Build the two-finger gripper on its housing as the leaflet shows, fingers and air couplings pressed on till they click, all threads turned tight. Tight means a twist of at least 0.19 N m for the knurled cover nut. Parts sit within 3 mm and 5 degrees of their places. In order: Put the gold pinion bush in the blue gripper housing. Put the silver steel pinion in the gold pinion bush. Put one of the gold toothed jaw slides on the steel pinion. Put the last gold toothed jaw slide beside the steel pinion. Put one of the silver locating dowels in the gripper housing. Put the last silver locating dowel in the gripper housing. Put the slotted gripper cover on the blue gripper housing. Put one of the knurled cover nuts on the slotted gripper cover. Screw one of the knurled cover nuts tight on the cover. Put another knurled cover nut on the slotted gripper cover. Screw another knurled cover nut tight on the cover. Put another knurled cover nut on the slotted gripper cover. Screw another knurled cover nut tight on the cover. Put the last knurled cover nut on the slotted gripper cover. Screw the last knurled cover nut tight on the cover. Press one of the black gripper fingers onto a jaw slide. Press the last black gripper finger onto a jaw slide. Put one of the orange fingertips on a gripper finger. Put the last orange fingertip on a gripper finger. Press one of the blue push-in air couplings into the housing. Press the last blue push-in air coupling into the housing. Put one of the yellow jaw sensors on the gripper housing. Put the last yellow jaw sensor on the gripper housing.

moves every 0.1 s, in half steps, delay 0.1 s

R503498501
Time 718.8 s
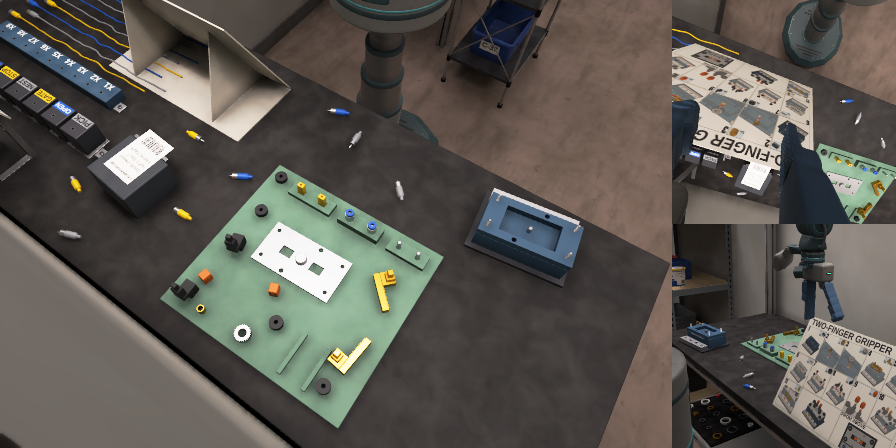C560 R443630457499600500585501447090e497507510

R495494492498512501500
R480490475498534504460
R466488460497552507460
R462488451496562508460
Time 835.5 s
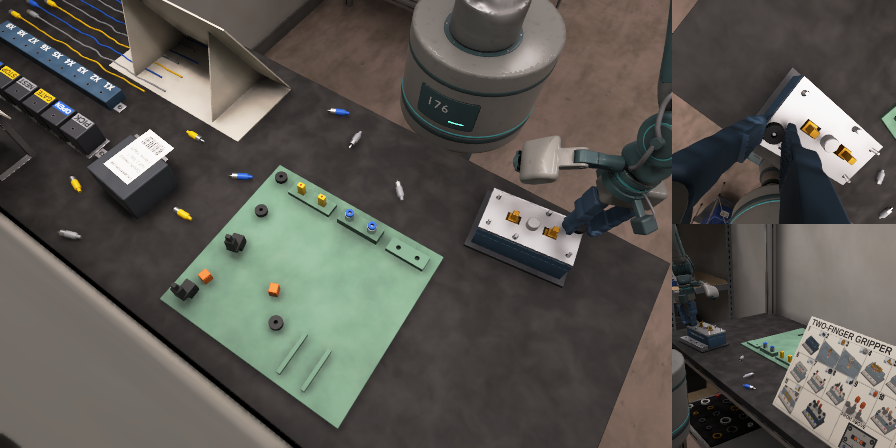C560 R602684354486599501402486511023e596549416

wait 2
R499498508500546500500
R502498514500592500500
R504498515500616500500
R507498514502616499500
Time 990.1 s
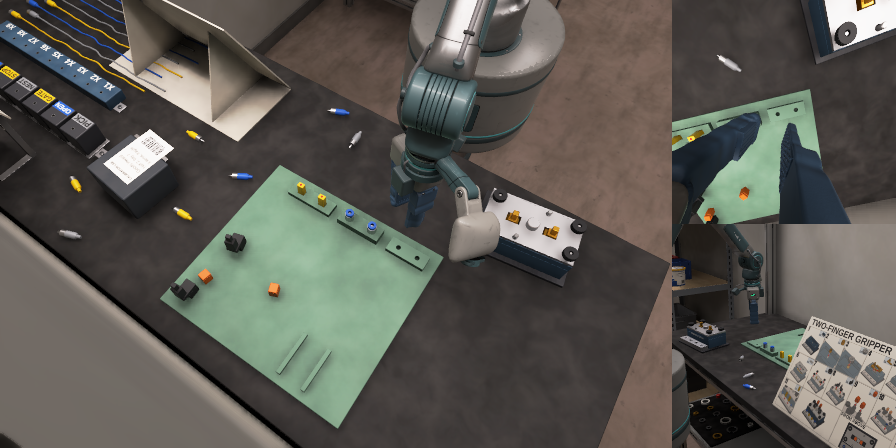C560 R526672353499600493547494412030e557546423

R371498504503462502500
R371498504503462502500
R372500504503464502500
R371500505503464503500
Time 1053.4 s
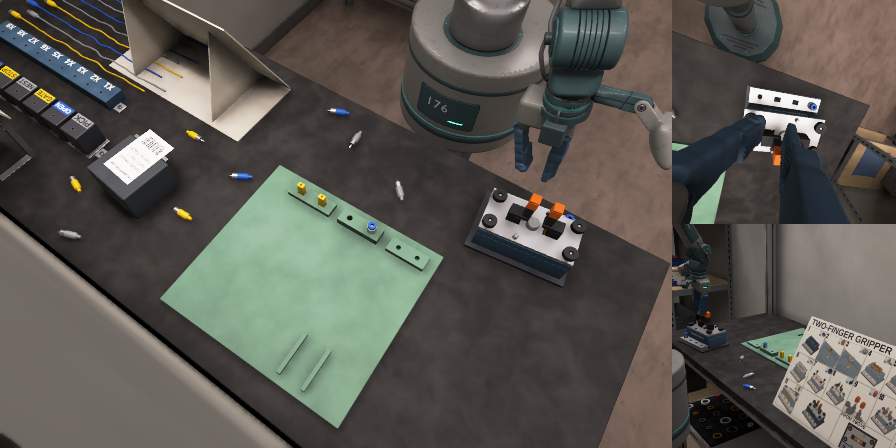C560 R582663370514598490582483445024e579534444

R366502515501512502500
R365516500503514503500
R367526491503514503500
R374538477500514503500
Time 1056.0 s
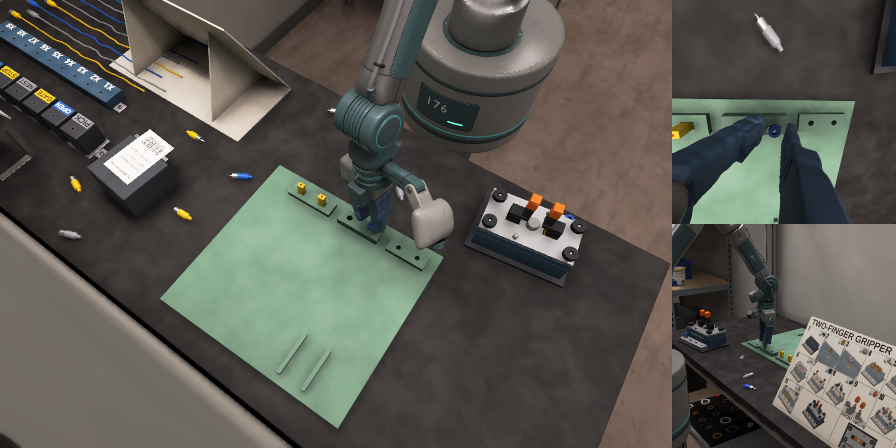C560 R517690359510599488566484426024e544554419

R500522503
R499512504
hold
R500498503
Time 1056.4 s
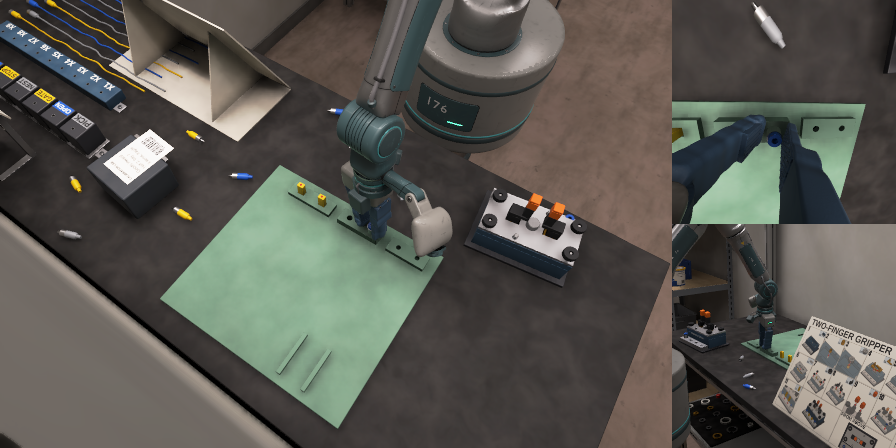C560 R517695359509599488566485426024e543556417

hold
R499498502500500500476
hold
hold
hold
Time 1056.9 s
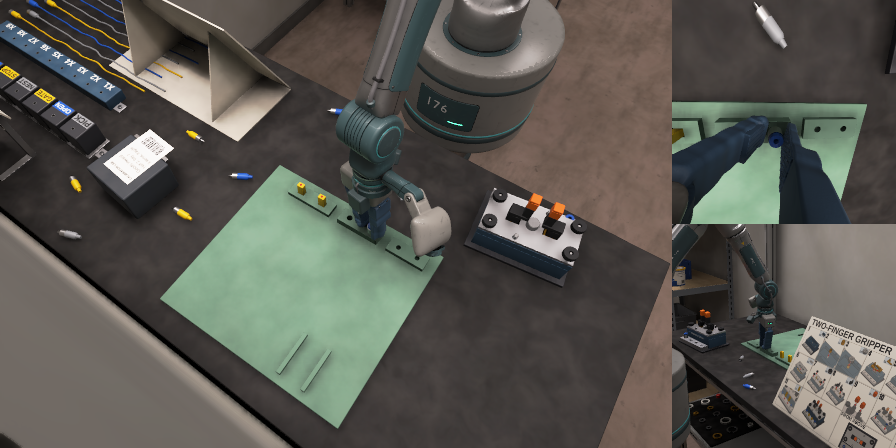C560 R516695360509599488566485426017e543557416

hold
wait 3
R502480501
R503460502
R506436505500498500500
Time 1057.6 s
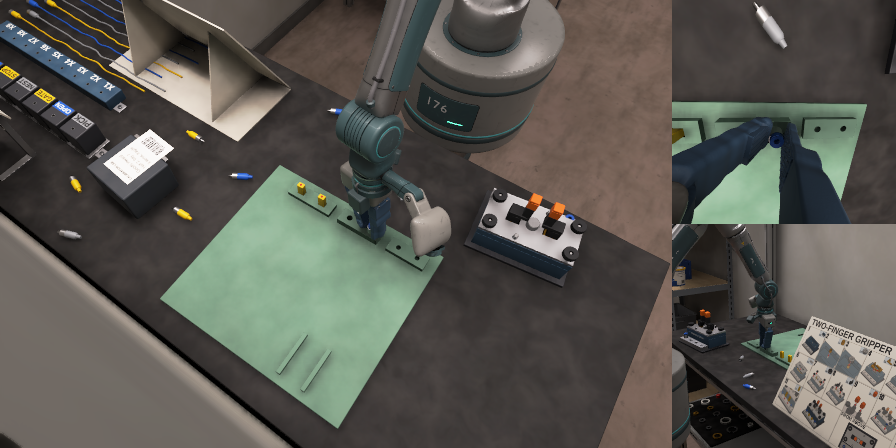C560 R516695359509599488566485426016e543556417

R514422511500494500500
R540418527500490500500
R570426544500488500500
R593444557502486501500
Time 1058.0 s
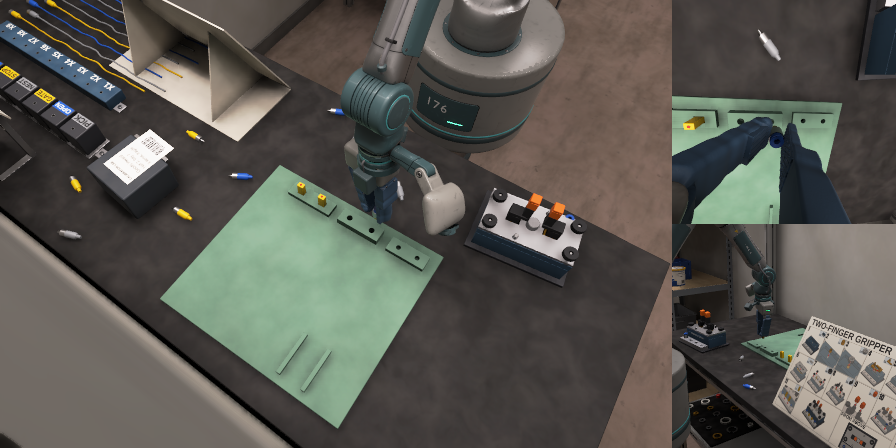C560 R520680362509599488568485429016e549548425

R600460564503486500500
R606476565503486497500
R608482561503486497500
R614484554501484499500
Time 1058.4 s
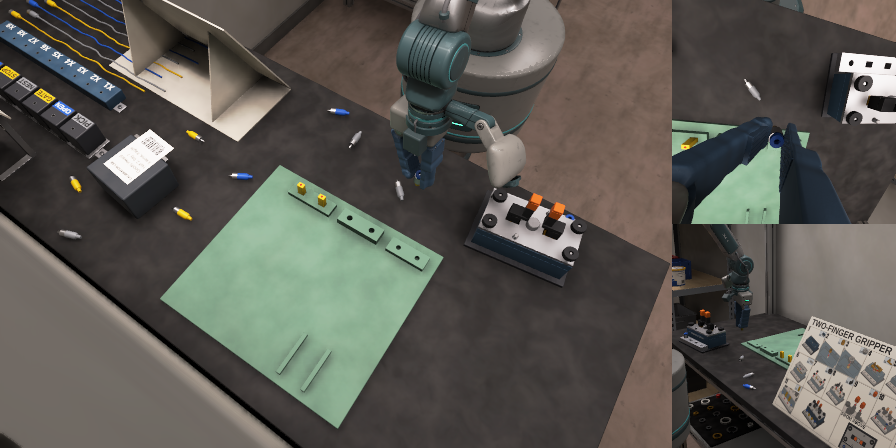C560 R539672374509599489575486436016e562538438

R617482541501484499500
R621484520502486499500
R620492498502486499500
R609522481500486497500
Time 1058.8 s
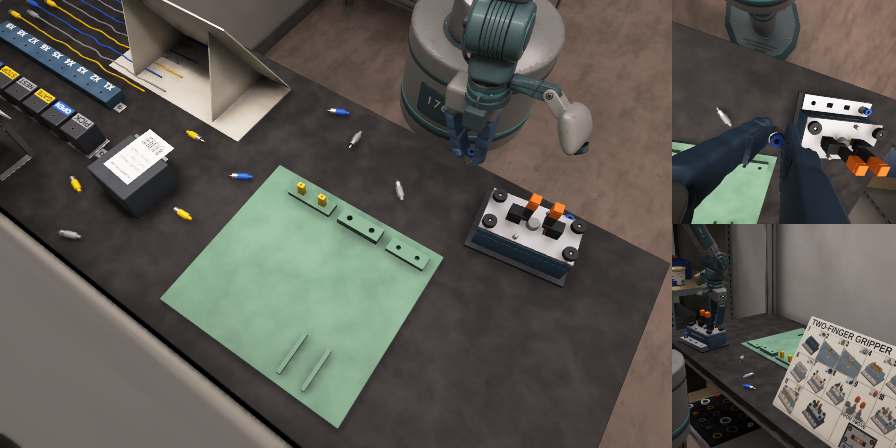C560 R563668382510599491582487444016e573533448

R590554473500486497500
R557578477500486497500
R528586488501488497500
R509574499
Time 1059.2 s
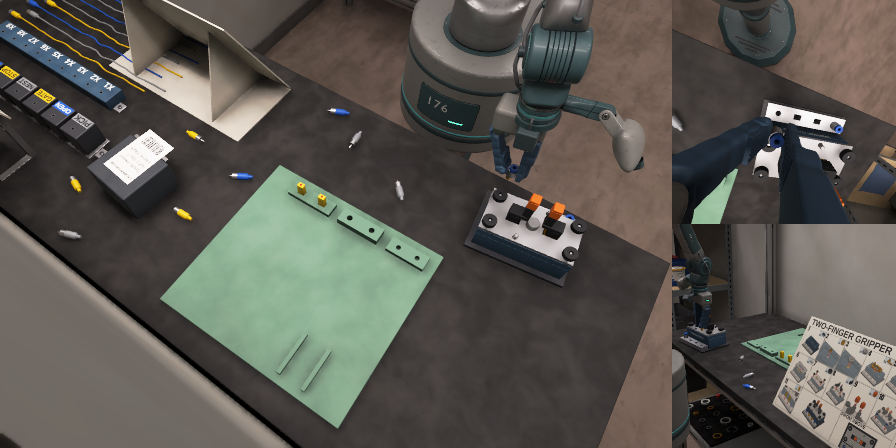C560 R581677377510599493587488452016e578536437

R502556503499496498500
R499530503
hold
hold
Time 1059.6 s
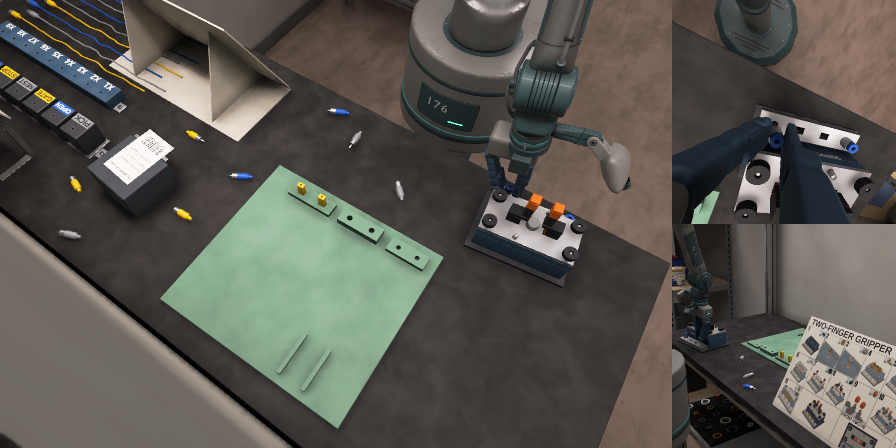C560 R582690376512599494589486456016e578542425

hold
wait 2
R500500504499500498500
R500502504496500498500
R500502504495500496500
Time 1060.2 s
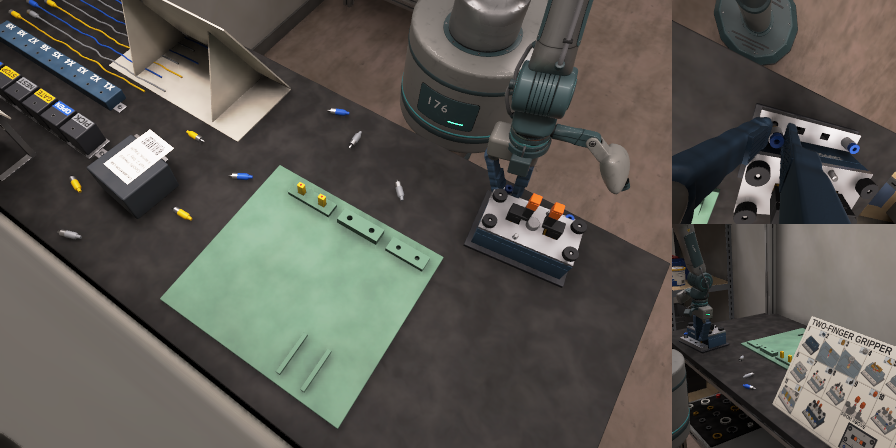C560 R582690376512599493588486456016e577542425

R500502504
R499506505
R500510504
R499510503
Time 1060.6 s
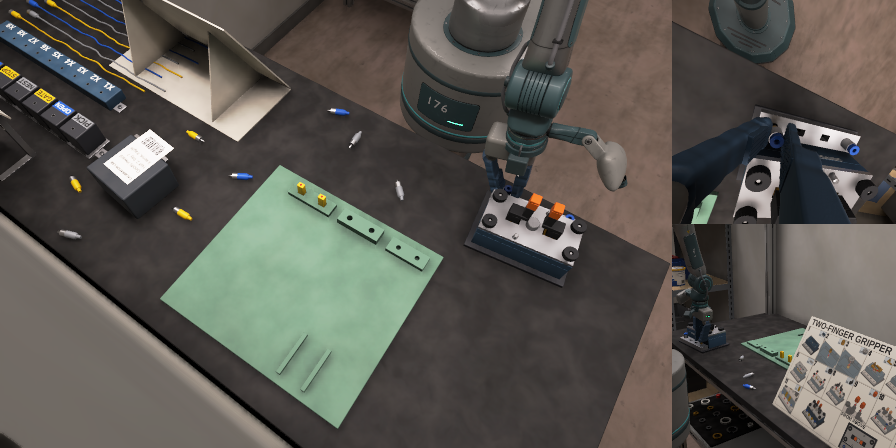C560 R582691377514599491588483456016e577543424

R499508503
R499504503499500498500
hold
hold
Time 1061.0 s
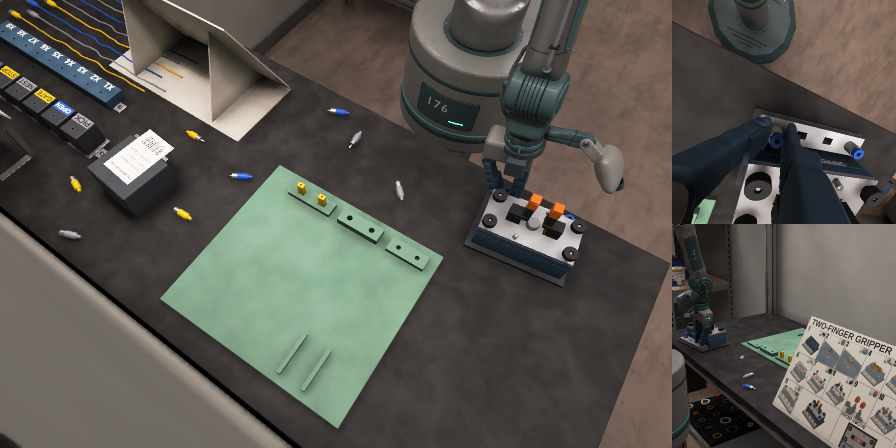C560 R582693377514599491588483456016e577543423

hold
R499504503
R499508503
R499510503
R499508503
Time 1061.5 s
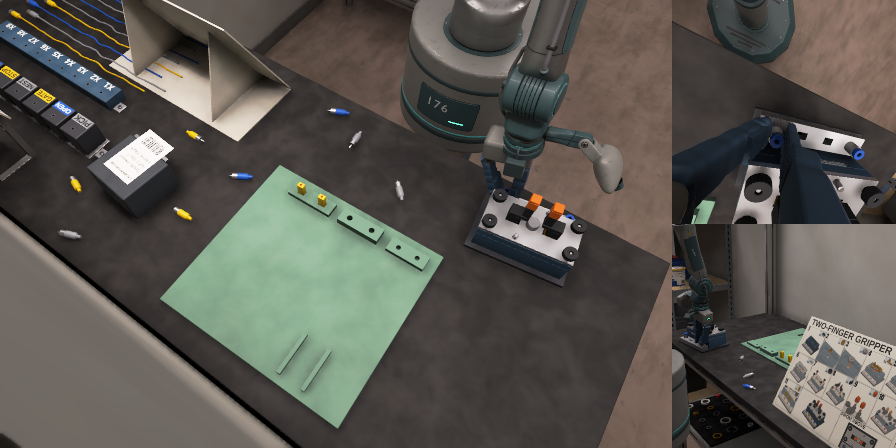C560 R582694377515598491588483456016e576544422

R500510504
R500512504
R500514504
R502516503
